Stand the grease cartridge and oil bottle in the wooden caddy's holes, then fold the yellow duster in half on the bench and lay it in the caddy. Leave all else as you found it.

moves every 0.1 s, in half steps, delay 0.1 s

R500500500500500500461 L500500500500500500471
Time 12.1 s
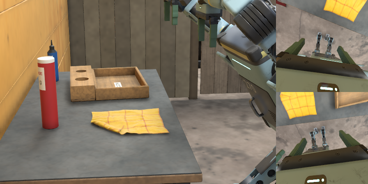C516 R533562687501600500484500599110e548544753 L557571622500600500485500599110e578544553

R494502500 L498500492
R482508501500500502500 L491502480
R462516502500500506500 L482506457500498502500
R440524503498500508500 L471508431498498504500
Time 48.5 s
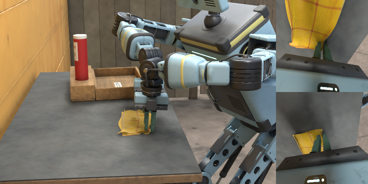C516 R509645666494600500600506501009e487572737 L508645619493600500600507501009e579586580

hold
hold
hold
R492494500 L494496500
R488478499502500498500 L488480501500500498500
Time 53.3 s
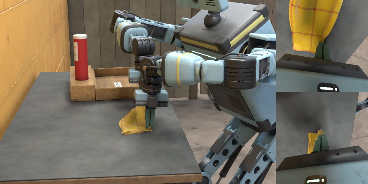C516 R506637672500600500600500508002e484570746 L508645627493600500599507509003e575586582

R486482499 L486468497500502496500
R478466499500502500500 L478432497500504494500e479466515
R474450499500504500500 L474404499502506492500e473450525
R476430499500504500500 L476394499502506492500e473448527
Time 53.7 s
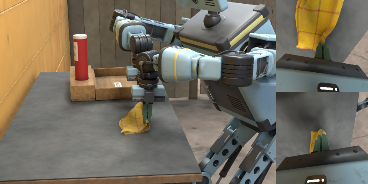C516 R504634672501600500600499508002e484569747 L506641627495600500600505508003e573583584

R480416499 L482396499e479452525
R486404497 L486398497e487456521
R490408496 L492406498500498500500e493458518
R490430494500488502500 L508430496498488502500e506464508
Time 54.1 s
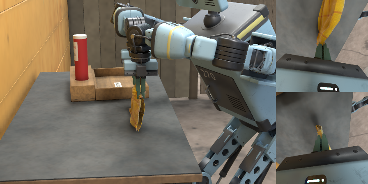C516 R499616672501600500600499506002e487561748 L501615626499600500600501505003e569572589

R486458491500476504500 L522454495498478504500
R479476487500468506500 L530474497498470506500
R477488487498464508500 L534484500498464506500
R477492487498464508500 L534490504498462508500
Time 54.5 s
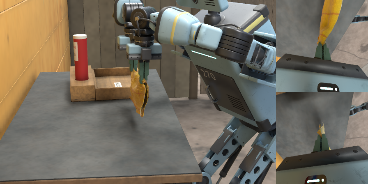C516 R496604670498600500598502521002e489557746 L505604625496600499598504520003e573566588

R477492485496464508500 L534490506498462508500
R479494481496462508500 L534492506498462506500e530482491
R481496479496462508500 L534494508496464506500e528482493
R481496477496462506500 L535496510494464506500
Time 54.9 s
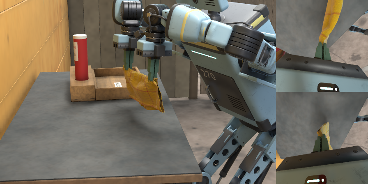C516 R491603667493600496588508547002e489558745 L512602626491600496588510547003e579564585

R483496477494464506500 L531498513496462506500
R485496475494466506500 L529500513496464506500
R489496476496468504500 L527500513496468504500
R493498482496476504500e502500494 L518500509496476502500
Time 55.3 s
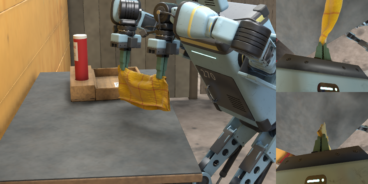C516 R487602661490599490571514569002e489560743 L519601629488599490572516568003e583561584

R495500488496484502500e502496500 L512502505498484502500
R498500494e500500500 L506502504
R500500498500498500500
L500500500500500498500
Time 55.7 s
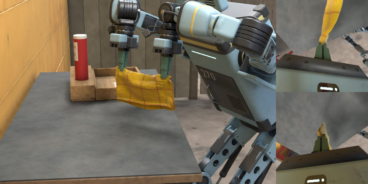C516 R486602659490599487562516577002e489560742 L522602630488598486562518577003e584560584

R500500500
hold
hold
hold
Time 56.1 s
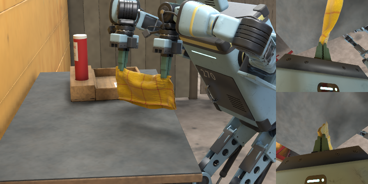C516 R486602659490599487561516577002e489560742 L522602630489598486562518577003e584560585

hold
B500499496
B501498487
B503496476
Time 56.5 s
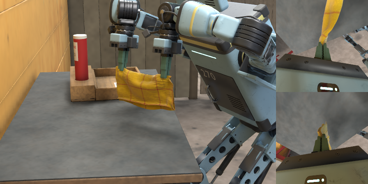C516 R486602659490599487562516577002e489560742 L522602631489598486562518576003e583560585

B505494464
B506492453
B506490444
B507489437
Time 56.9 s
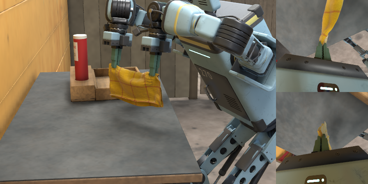C516 R478602673489599488569516570002e489560756 L511602641487598488570518570003e567560589

B507488431
B508487425
B508487422
B508487422
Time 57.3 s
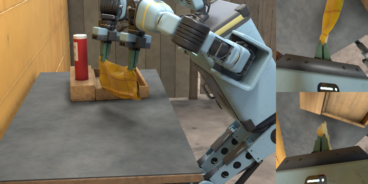C516 R466602704487599491582516555002e494560782 L492602666485598490582518554003e536560604

B508486422
B508487426
B508488431
B507489437
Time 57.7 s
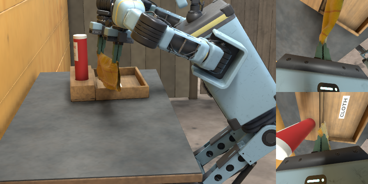C516 R461602741485599494593516534002e506560810 L477602698484598494593518533003e506560627

B506490444
B505492453
B504494463
B503496475
